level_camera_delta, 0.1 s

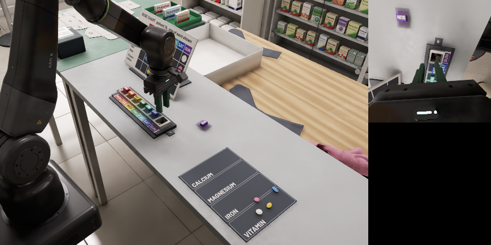R -72 662 882, 0 100 0, -60 0 -80, 25. Base. Camera 729, 0 64 77, 100 1 0

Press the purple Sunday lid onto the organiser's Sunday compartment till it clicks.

R526499495500466500500 B500500500
